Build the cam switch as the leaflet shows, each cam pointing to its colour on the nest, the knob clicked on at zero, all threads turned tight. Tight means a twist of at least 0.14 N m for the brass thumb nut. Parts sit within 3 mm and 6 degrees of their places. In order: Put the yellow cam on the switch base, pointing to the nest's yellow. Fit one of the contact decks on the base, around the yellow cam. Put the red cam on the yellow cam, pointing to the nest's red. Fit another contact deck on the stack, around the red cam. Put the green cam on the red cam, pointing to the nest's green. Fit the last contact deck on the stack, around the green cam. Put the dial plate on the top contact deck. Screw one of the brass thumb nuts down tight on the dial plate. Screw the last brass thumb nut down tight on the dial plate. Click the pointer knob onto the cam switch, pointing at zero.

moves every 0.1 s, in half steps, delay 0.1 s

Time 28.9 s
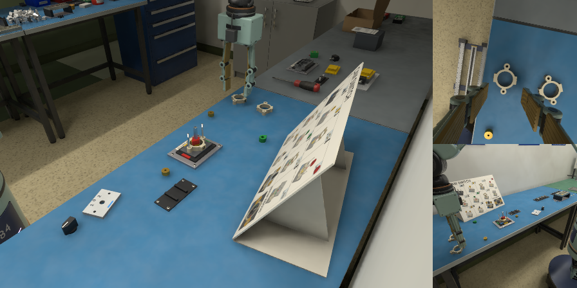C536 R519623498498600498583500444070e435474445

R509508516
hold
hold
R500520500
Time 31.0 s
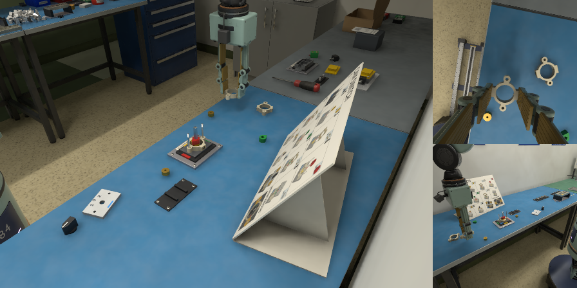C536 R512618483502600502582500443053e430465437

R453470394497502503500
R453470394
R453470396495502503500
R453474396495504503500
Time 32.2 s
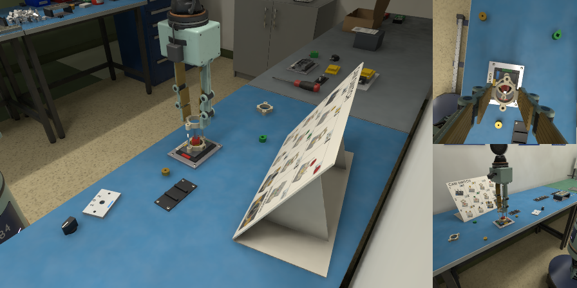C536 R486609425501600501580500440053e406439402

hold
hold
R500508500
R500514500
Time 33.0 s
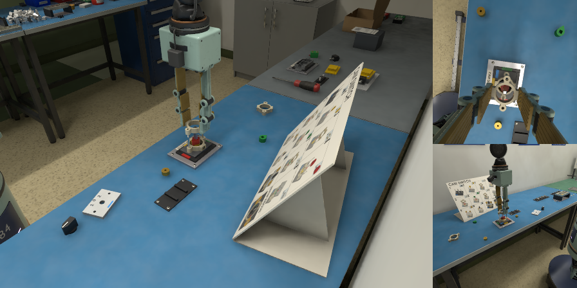C536 R486613424500600500580500440053e409441403

R500540500
R500542500
R500536500
R498526500
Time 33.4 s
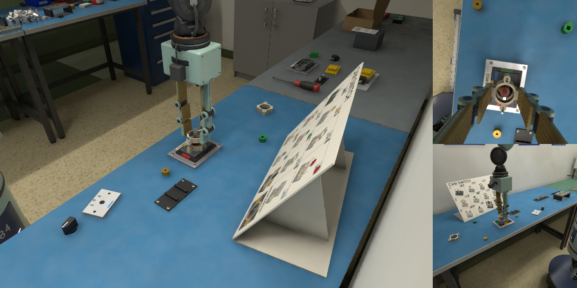C536 R486622424500600500580500440053e414444404

R500512500
R500504500
hold
hold
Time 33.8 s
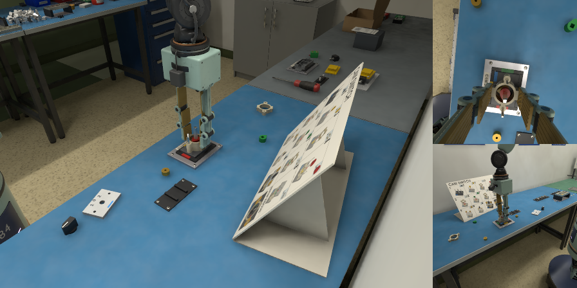C536 R485624424500600500580500440053e416445405

R500500500500500500511
hold
hold
hold
R500498500
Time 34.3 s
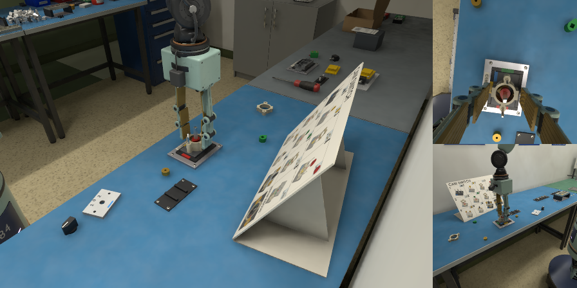C536 R485624424500600500580500440064e416445405

R500484500
R500462500
R500432500
R504414501
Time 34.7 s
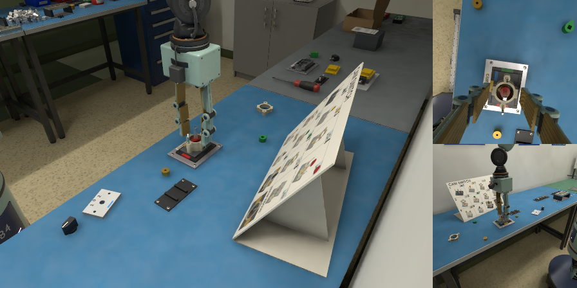C536 R485620424500600500580500440064e414444404

R512424503500502500500
R529446508500504500473
R560478517500510502500
R589502525500514502500
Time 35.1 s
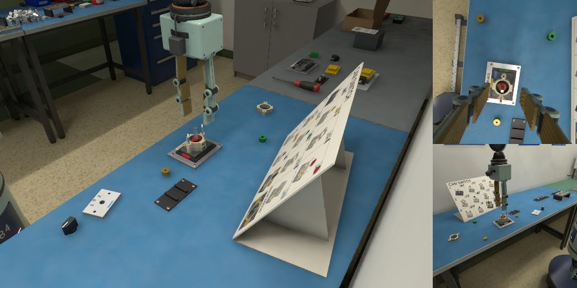C536 R488604425501600500579499439064e405438402

R606524529500516502500
R606536529500518500500
R604552529500516498500
R597564527501514496500
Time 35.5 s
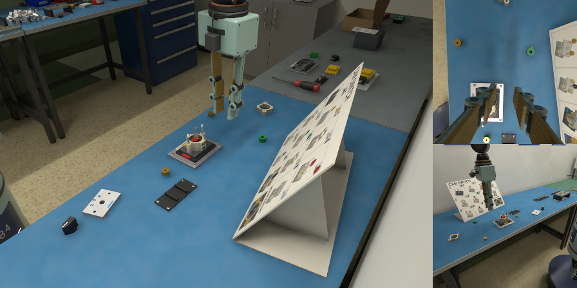C536 R509607431498600500571501430037e421449406

R591568526501514494500
R583564522501514494500
R562550515501510494500
R539534510501506494500
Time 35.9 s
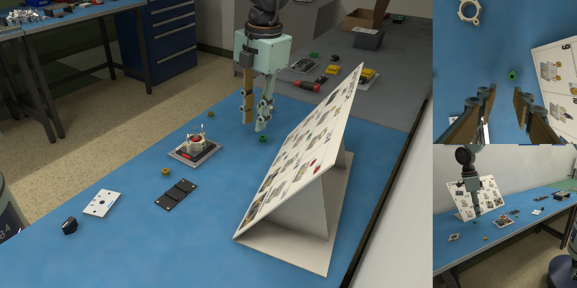C536 R529620436498600500563501423037e440464411

R519516506
hold
hold
hold
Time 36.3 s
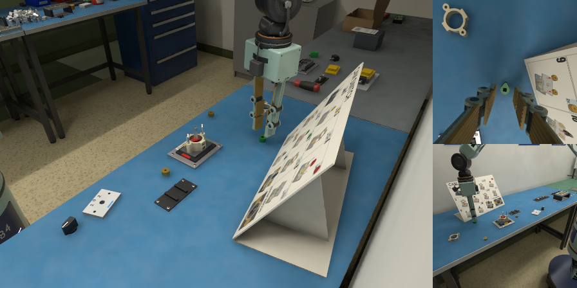C536 R534625438499600500561500421037e445469413

R500512500
R500524500500502500500
R500532500
R500532500
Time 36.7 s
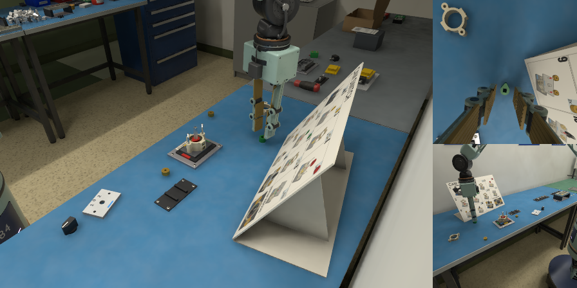C536 R534627438500600500561500421037e445469413

R500524500
R500514500500500498480
R500504500
hold
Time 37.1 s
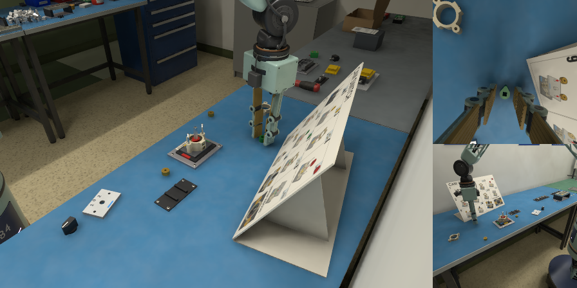C536 R534633438500600500561500420037e447472413

hold
R500498500
R500480500
R494460499500498500500
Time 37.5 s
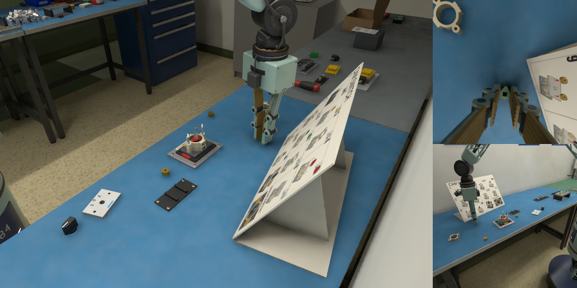C536 R535633438501600500561500421020e447471413

R469438491500494500500
R440428483500490502500
R413426475500488502500
R400436472500484502500
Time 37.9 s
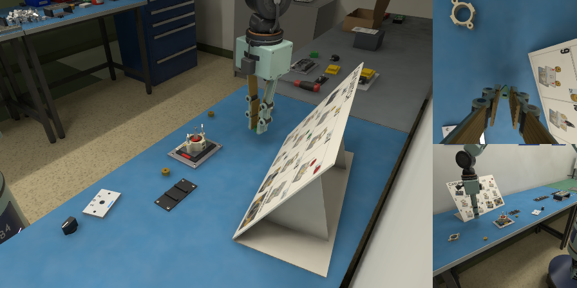C536 R528620436501600500564500423020e438462411

R388450470500482502500
R386464469499482504500
R388484470499484506500
R396498471499484506500
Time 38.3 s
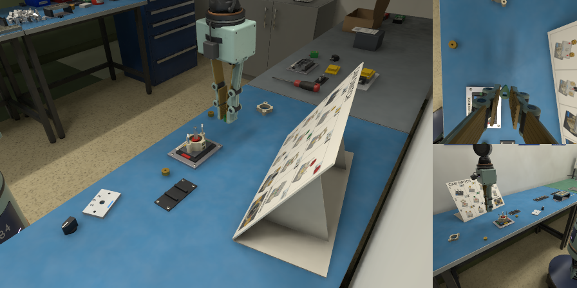C536 R504609429503600501573499432020e417446405

R419506478499486506500
R446508484499492506500
R475506493
hold
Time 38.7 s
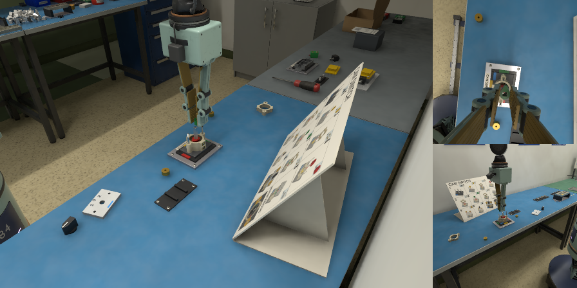C536 R486609425502600501579499439020e406439402

hold
hold
R500506500
R500512500
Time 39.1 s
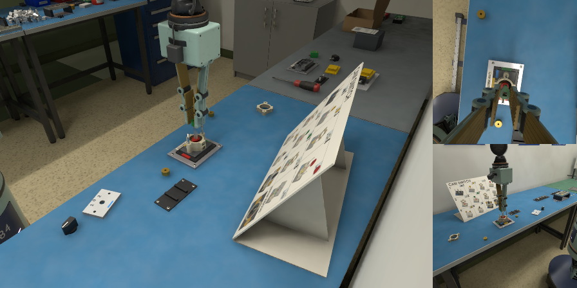C536 R486609424500600501579500439020e406439402

R500520500
R500524500
R500532500
R500536500
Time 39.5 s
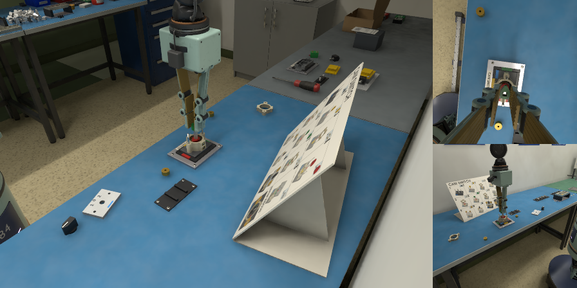C536 R486613424500600500579500439020e409441403

R500534500
R500526500
R498512500
hold
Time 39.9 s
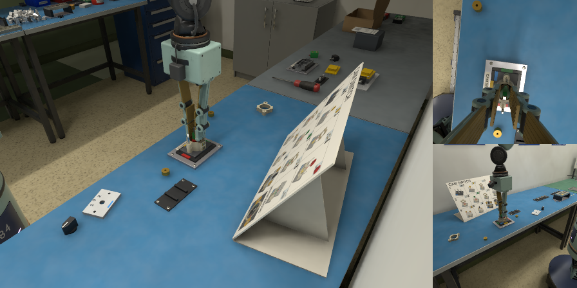C536 R486621424500600500579500439020e414444404

R500502500
hold
R500502500500498500511
hold
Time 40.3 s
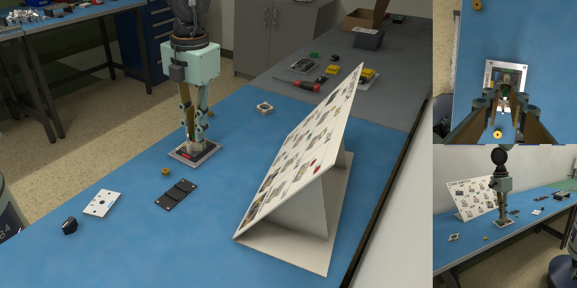C536 R486621424500600501579500439020e414444404

hold
hold
R502496500
R502478500
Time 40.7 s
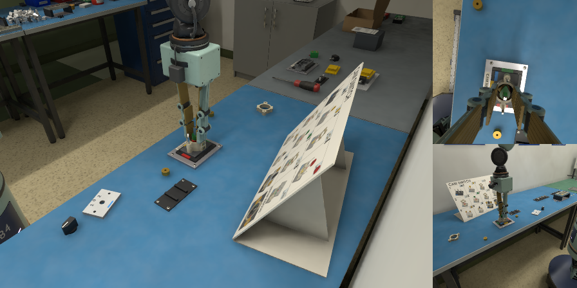C536 R485621424500600501580500440031e414444404

R500456500
R500432502
R507422508
R527444528500494502500
